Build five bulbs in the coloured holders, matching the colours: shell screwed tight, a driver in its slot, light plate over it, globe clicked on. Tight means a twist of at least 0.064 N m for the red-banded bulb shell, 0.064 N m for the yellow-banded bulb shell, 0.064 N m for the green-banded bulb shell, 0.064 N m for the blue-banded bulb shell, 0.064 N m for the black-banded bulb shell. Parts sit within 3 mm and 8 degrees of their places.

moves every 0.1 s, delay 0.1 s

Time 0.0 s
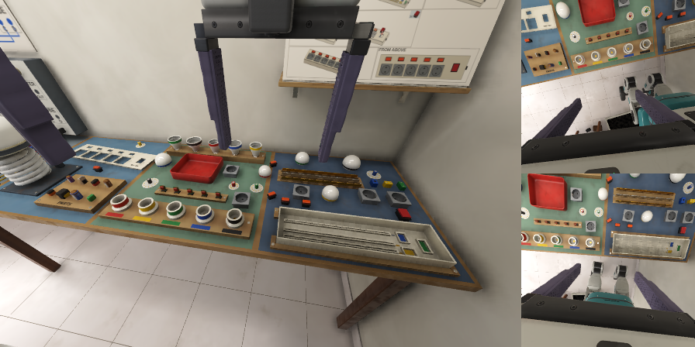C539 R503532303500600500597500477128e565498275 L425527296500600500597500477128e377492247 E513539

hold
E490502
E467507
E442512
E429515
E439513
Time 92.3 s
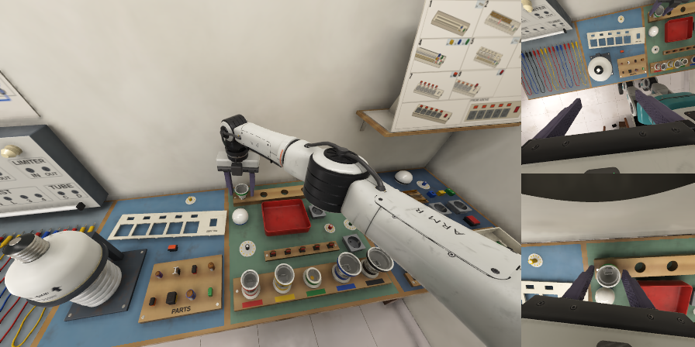C543 R482625358500600500600500494066e528548299 L407526269500600500600500510128e378490208 E494543

hold
hold
hold
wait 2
R500492500500500500490
R500484500
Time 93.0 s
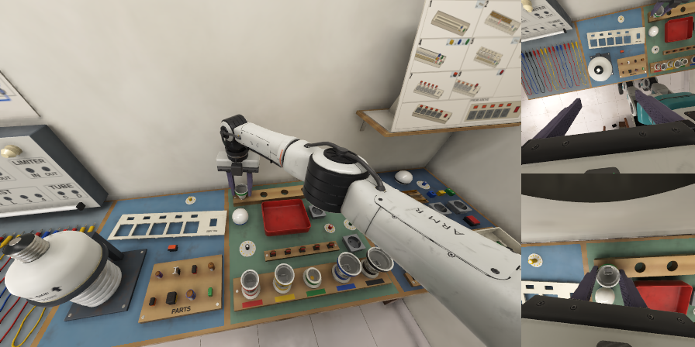C543 R482625358500600500600500494049e528548299 L407526269500600500600500510128e378490208 E494543

R501476499
R502471497
R507472490
R513476483
R518478478
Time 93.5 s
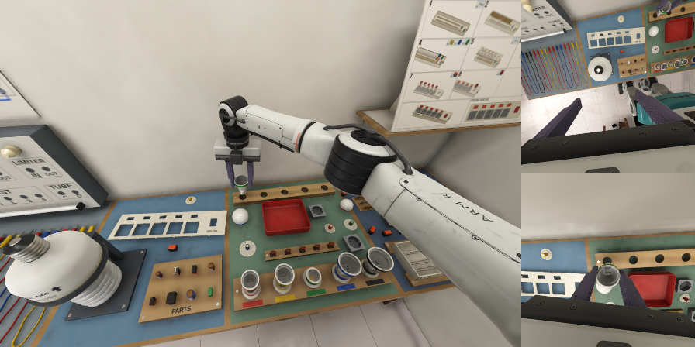C543 R484611355500600501600500494048e538543303 L407526269500600500600500510128e378490208 E494543

R523482469
R527486462
R532489457
R535492454
R535496453
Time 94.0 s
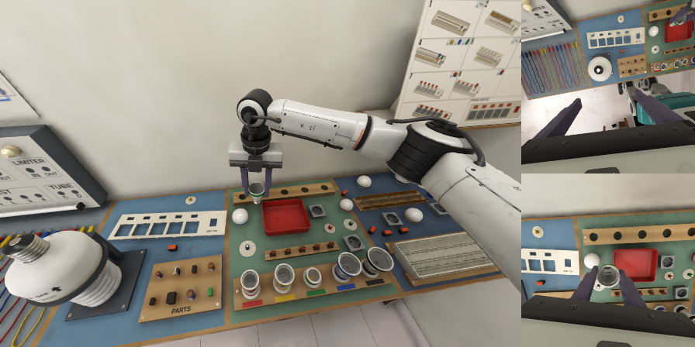C543 R501602333499600502600501494048e571541306 L407526269500600500600500510128e378490208 E494543

R535499452
R536501452
R536503452
R535506452
R534508453499500499500
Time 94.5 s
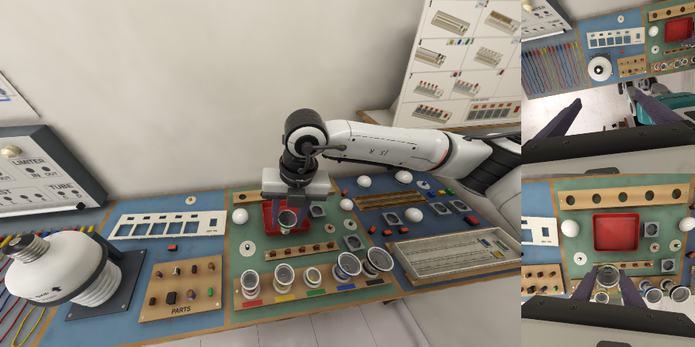C543 R518602309499600501600501494048e591542300 L407526269500600500600500510128e377490208 E494543

R532512455
R530516459
R522517471
R512515484
R504510493
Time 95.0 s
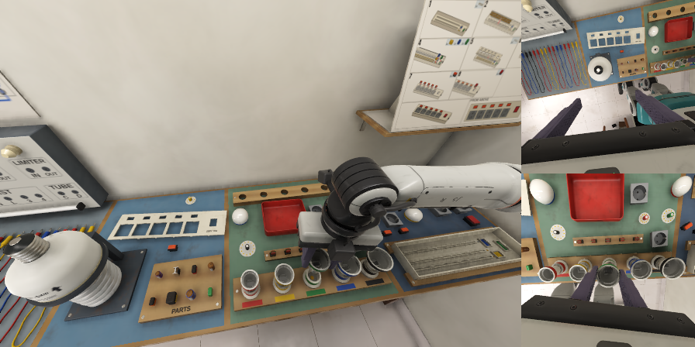C543 R533610288500600501600500494048e608547289 L407526269500600500600500510128e377490208 E494543

hold
hold
R500500500
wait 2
R500507500
R500514501
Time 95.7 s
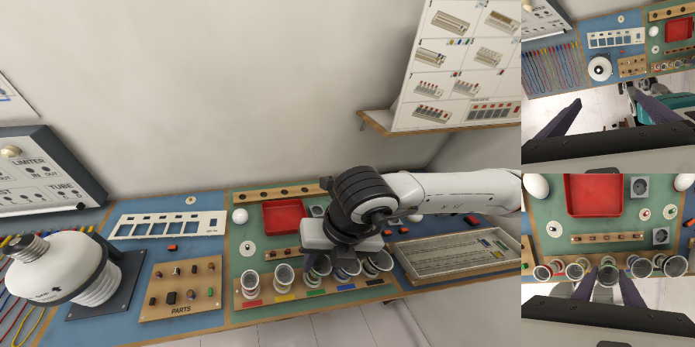C543 R534612288500600500600500494048e609548288 L407526269500600500600500510128e378490208 E494543

R500515501
R500513500
R500509500
R500505500500504500500
R500502500500522500500
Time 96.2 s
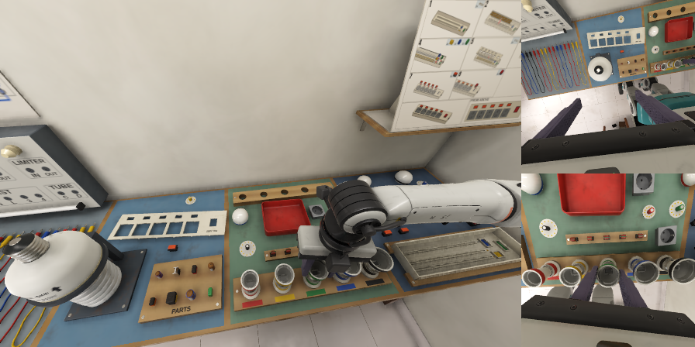C543 R534618288500600500600500494048e609551288 L407526269500600500600500510128e378490208 E494543

R500502500500541500500
R500502500500549500500
R500502500500551500500
R500502500500552500500
R500502500500552500500
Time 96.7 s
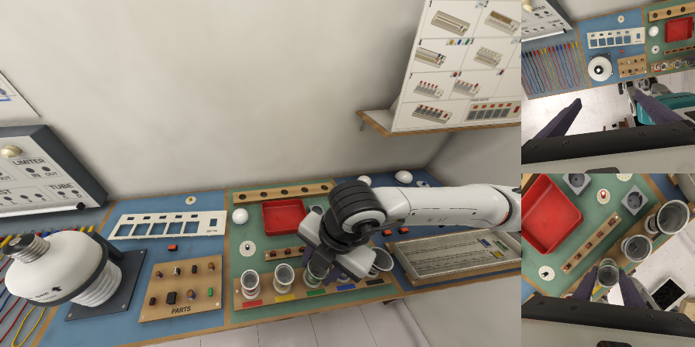C543 R534618288500600500565500424048e609554287 L407526269500600500600500510128e378490208 E494543

R500502500500552500500
R500502500500551500500e502505498
R501502499500551500500
R501502499500552500500
R500502499500552500500
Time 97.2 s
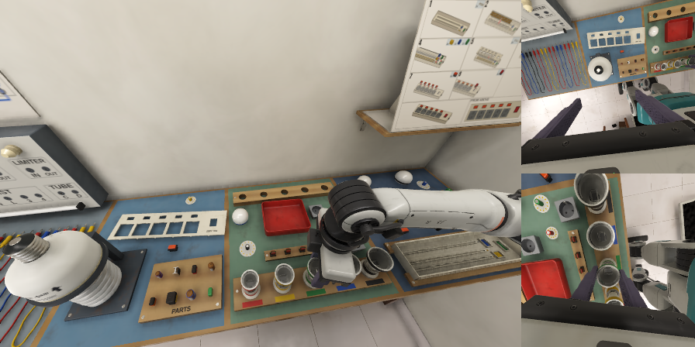C543 R534618288500600500472500404048e609557286 L407526269500600500600500510128e378490208 E494543

R500502499500552500500
R500502499500551500500
R500502499500551500500
R500502499500552500500e500505498
R500502499500552500500
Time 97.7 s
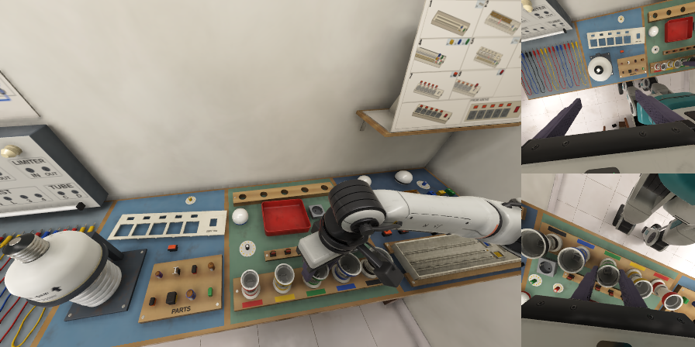C543 R534618288500600500402500479048e608562284 L407526269500600500600500510128e378490208 E494543

R500502499500551500500
R500502499500551500500
R500502499500551500500
R500502499500551500500
R500502499500552500500
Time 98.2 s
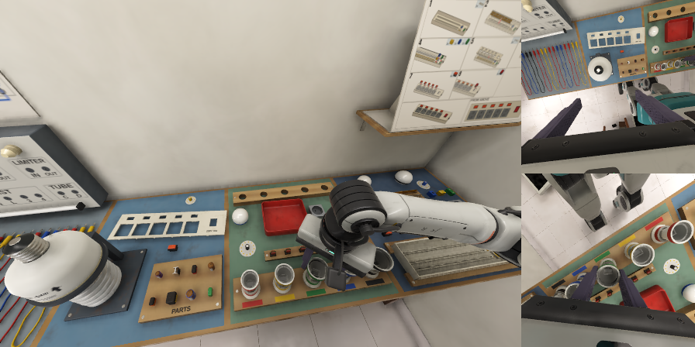C543 R534619288500600500428500569048e607566282 L407526269500600500600500510128e378490208 E494543

R499502499500548500500
R499502499500530500500
hold
hold
hold
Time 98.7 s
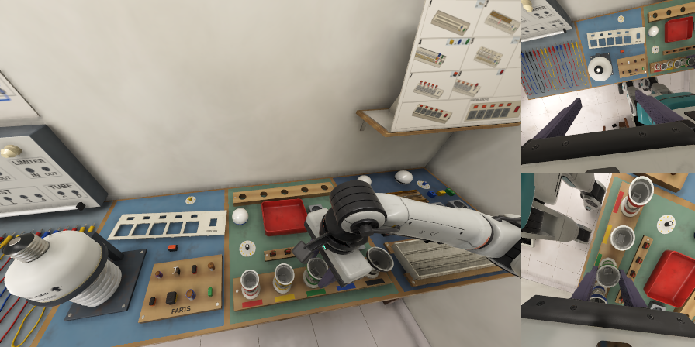C543 R534619288500600500467500594048e607569281 L407526269500600500600500510128e378490208 E494543

R499502499500500500514
hold
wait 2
R500500500
hold
R500500500500488500500
